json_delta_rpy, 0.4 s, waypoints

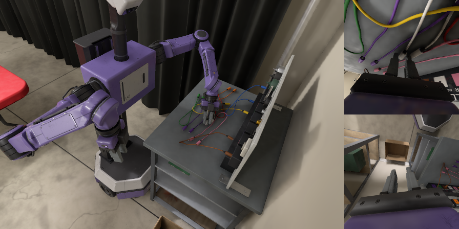R 382 -358 1073, 14 6 -99, -39 92 0, 27. L 476 193 823, 22 -37 -90, 86 51 1, 20. Base. Camera 700 -607 1674, -34 61 -72, 82 56 8

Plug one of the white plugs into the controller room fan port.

{"right": {"position": {"x": 0.5, "y": 0.5, "z": -0.4}, "rotation": {"roll": 0.1, "pitch": -0.1, "yaw": 0.5}}, "left": {"position": {"x": -2.2, "y": 7.0, "z": -3.5}, "rotation": {"roll": 0.1, "pitch": 0.1, "yaw": 0.0}}, "base": {"forward": -0.1, "left": 0.0, "turn_left": 0.0}}
